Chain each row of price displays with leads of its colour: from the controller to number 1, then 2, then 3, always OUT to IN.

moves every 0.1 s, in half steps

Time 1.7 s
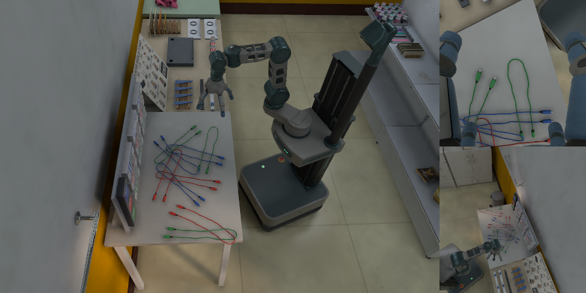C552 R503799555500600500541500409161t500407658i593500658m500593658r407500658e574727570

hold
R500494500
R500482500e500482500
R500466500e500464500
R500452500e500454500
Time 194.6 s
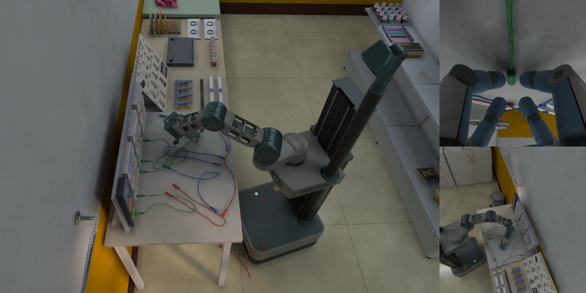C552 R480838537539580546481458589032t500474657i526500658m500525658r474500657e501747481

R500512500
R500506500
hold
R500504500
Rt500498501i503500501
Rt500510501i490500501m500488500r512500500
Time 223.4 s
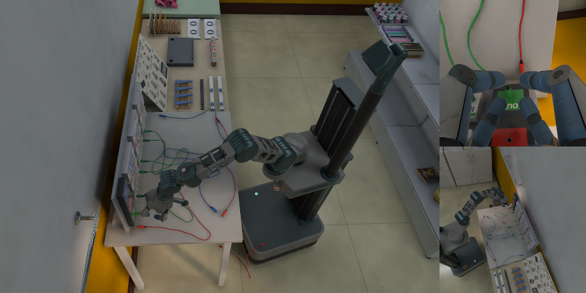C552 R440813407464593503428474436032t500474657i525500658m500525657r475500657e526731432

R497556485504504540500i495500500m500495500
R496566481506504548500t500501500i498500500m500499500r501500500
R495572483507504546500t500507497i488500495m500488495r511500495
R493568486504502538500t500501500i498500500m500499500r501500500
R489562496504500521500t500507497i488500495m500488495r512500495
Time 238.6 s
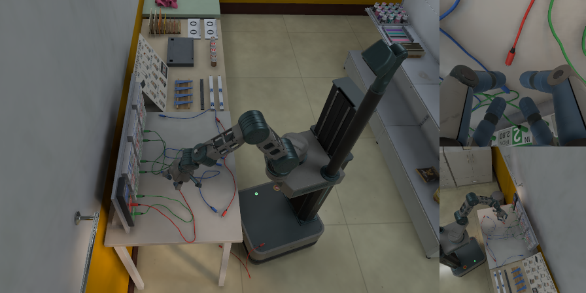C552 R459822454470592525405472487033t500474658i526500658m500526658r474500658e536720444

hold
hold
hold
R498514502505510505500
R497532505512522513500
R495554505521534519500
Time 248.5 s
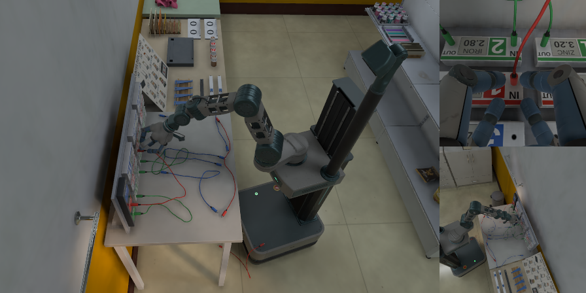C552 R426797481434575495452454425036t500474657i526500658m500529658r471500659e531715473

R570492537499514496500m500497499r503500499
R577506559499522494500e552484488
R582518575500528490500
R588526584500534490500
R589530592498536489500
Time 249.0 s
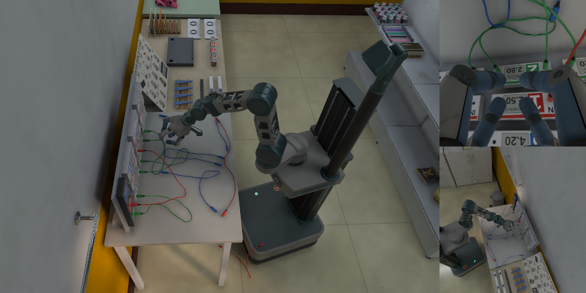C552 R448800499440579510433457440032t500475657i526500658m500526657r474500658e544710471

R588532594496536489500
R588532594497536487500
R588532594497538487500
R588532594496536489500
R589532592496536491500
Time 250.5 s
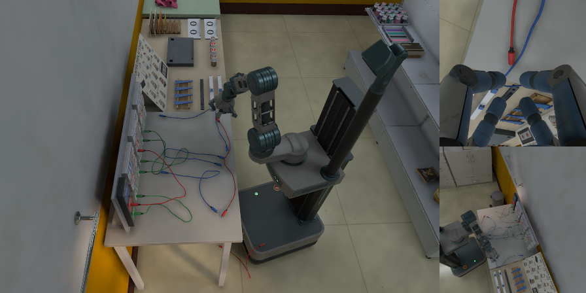C552 R509822563479592533406472518032t500475657i526500658m500526657r474500658e546711496

hold
R500500500
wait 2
R504510491509500506500t500504500i495500500m500495500r506500500
R508524481522500513500e509504477
R512538470537500520500t500505500i495500500m500495500
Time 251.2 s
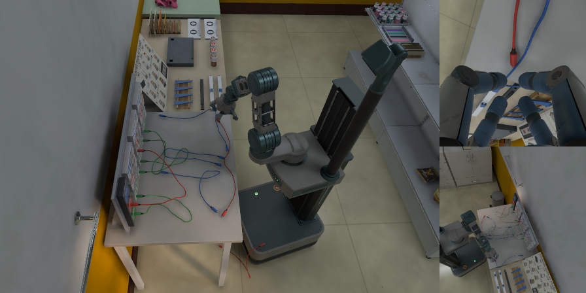C552 R510823563476590538407468517029t500476657i524500658m500524657r476500658e547711495

R513548466542502523500t500503499i495500498m500495498r506500498
R511552476533502519500t500511495i483500492m500483492r517500492
R506554489520500512500t500504498i493500497m500494497r507500497
R502546498t500508496i487500493m500487493r513500493
R500538500t500498503i504500504m500504504r497500504
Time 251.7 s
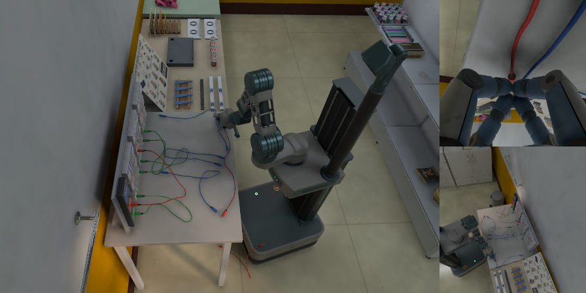C552 R512836559464572559413451507008t500486654i512500653m500512653r489500654e544719505

R500524500i503500504m500503504
R500514500t500498503r497500504
Rt500502502i499500502m500499502r502500502
Rt500504501i496500501m500496501r504500501e517512446
Rt500504500r505500500e518512445
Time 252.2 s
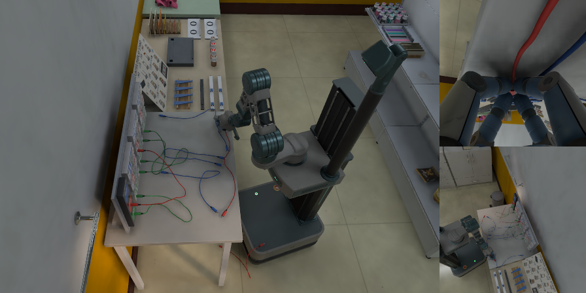C552 R512840559464572559413451507009t500486658i514500658m500514658r488500658e543722509

R500500498t500506500i494500500m500495500r506500500
R506500493500506500500t500507499i493500499m500494499r507500499
R511500486500512500500t500507499i493500499m500493499r507500499
R519502476500520498500t500503498i491500498m500492499r509500498
R525502467500526498500t500499498i501500498m500501499r498500498
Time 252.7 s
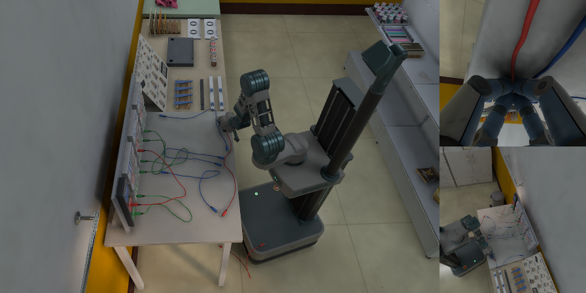C552 R514840556469572562414451514005t500488660i511500660m500512660r490500660e540722505

R528502465500526498500t500491497i510500496m500508498r490500497
R527500471500524500500t500491497i511500496
R518500483500516500500t500491497i511500496
R508500491500508498500t500491499i510500498m500505499r494500500
R500498498t500492500i508500499
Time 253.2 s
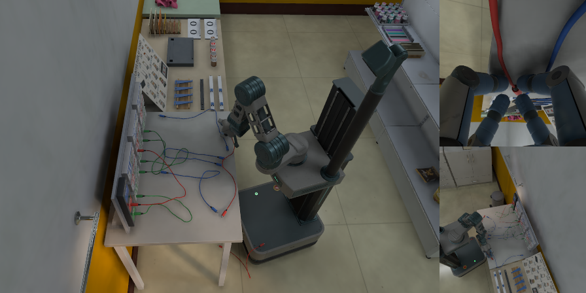C552 R520840550479572566417451527022t500479655i521500655m500519658r480500657e535722494

R500492500t500490501i511500500m500506500r494500500
R499478504492496498500t500491502i509500501
R498464510485490495500t500499500i499500500m500496497r505500497
R492448519471480490500t500514496i480500493m500479489r521500489e608472433
R487442522462470486500t500526488i464500482m500465477r535500477e591480446
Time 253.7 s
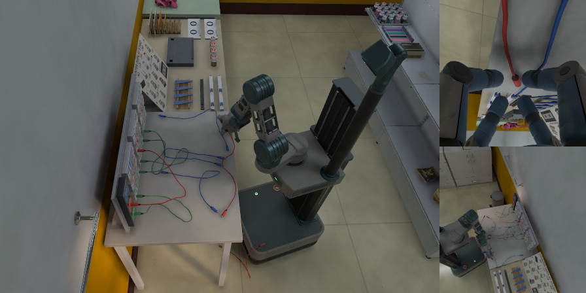C552 R519834552479579558414457527026t500473655i526500654m500518655r482500655e546716489

R492438519463466484500t500500502i503500503m500507502r493500502e559482474
R493452521470474486500i511500507m500512506r487500506
R491482512483488492500t500488507i515500509m500515507r484500507
R498492502
Ri502500502
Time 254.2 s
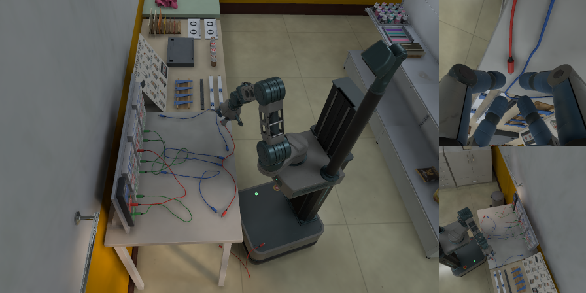C552 R517825554479591536406471519029t500474657i524500656m500522656r478500656e553714486

R500502500500500500500r498500501
hold
R500500500
R500502502502500500500
R497512505507500504500
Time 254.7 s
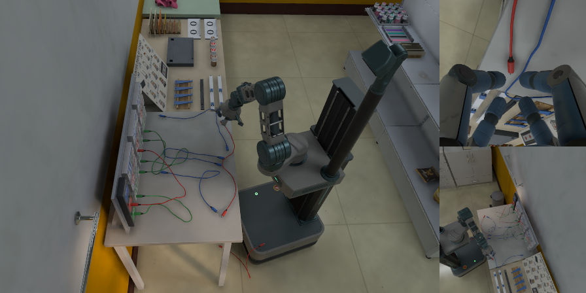C552 R517825554479591536406470519032t500474657i525500658m500525657r474500657e553714486

R496528511512500509500
R492544521522500513500
R489554524525500516500
R493548515518500510500
R498536508509502506500
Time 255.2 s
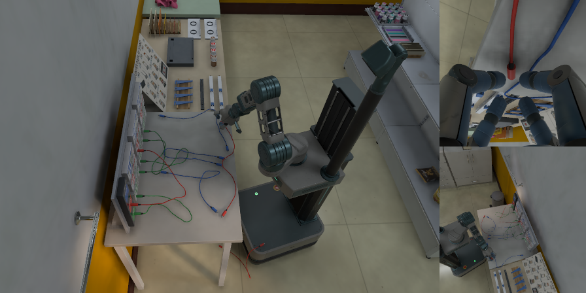C552 R515835559470581550410459513032t500474657i525500658m500525657r474500657e550720494

R500526502
R500520500502500500500
R500510500
R500506498
Rt500499501
Rt500504501i495500501m500494500r506500500
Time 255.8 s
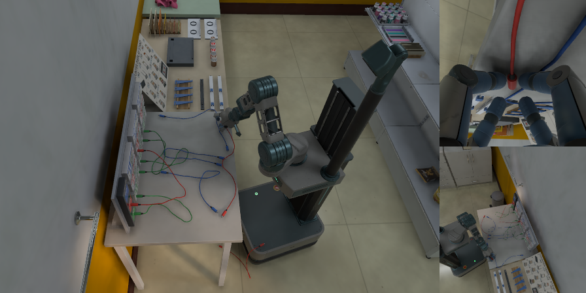C552 R515839559470580552410458512031t500475657i524500657m500525657r474500657e549722497

Rt500510501i490500501m500489500r512500500
Rt500506501i495500501m500494500r507500500
Rt500510495i483500491m500482491r518500491
Rt500519487i469500478m500470479r529500479
Rt500523484i465500473m500468475r532500475
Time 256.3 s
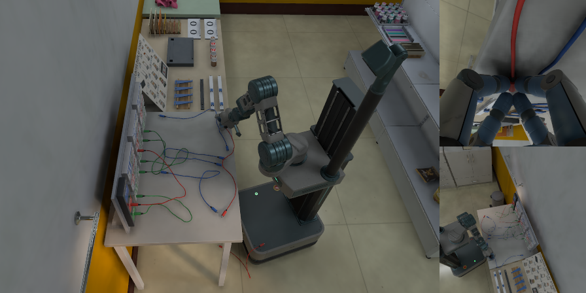C552 R515840559470580551410458513008t500483656i515500656m500509653r490500653e549722498

Rt500519490i472500482m500479487r521500487
Rt500512495i481500490m500487494r512500494
Rm500488494r511500494
Ri482500490r512500493
Rt500514492i478500486m500483489r517500489
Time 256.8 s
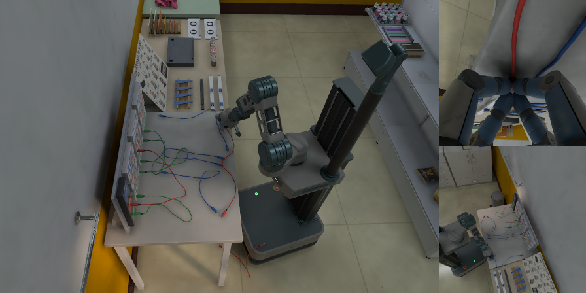C552 R515839559470580551410458512005t500485656i513500656m500509654r491500653e549722497

Rt500517490i474500482m500479485r521500486
Rt500519488i470500479m500475482r524500483
Rt500522486i466500475m500472478r528500479
Rt500524483i463500470m500469474r531500475
Rt500524484i464500471m500470475r529500476
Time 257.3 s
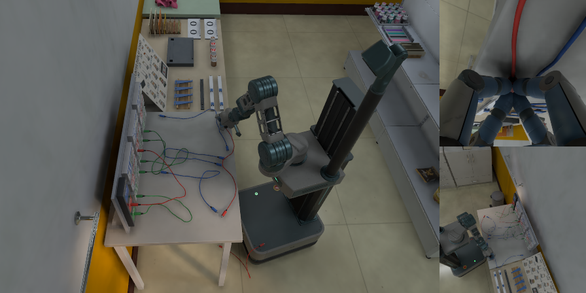C552 R515839559470580551410458512004t500485655i513500656m500509653r492500653e549722497

Ri463500471m500469475r530500476
Rt500520488i469500478m500475482r524500482
Rt500516491i475500483m500481487r518500487
Rt500510495i482500490m500488493r511500494
Rt500513493i478500486m500483489r516500490
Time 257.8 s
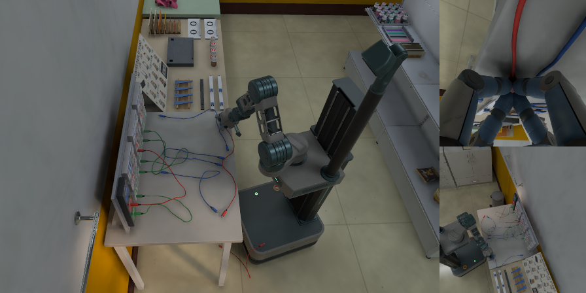C552 R515839559470580551410458512005t500485655i513500656m500509653r491500653e549722497

Rt500516491i474500483m500479486r520500487
Rt500519488i470500479m500475482r524500482
Rt500522486i467500475m500472478r528500479
R500500500t500526482i462500468m500467472r532500472
R500494500r532500473
R500482498500498500500t500524484i464500471m500470475r529500476
